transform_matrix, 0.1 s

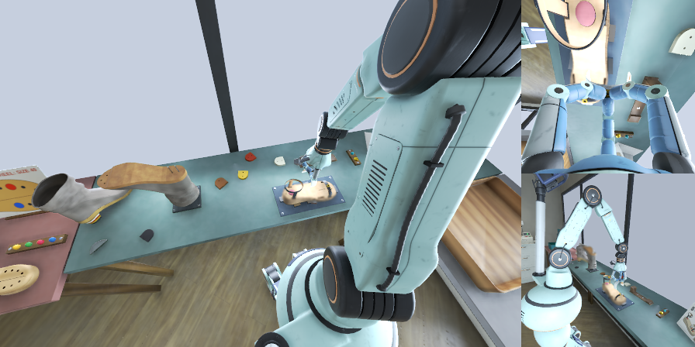R 325 -163 118, 1 0 -100, 85 -53 0, 7, tips 0 -12 132, 9 6 133, -10 6 132. Base. Camera 37 183 717, 51 -21 -84, -38 -93 0
matrix: 0.528 0.850 0.005 0.325 0.850 -0.528 0.002 -0.163 0.005 0.003 -1.000 0.118; gripper: 0.007; thumb: 0.000 -0.012 0.132; index: 0.009 0.006 0.133; middle: -0.010 0.006 0.132
base: 0.000 0.000 0.000

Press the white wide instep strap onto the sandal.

matrix: 0.607 0.795 0.002 0.294 0.795 -0.607 -0.006 -0.181 -0.004 0.005 -1.000 0.106; gripper: 0.000; thumb: 0.000 -0.003 0.126; index: -0.002 -0.002 0.123; middle: 0.001 0.000 0.124
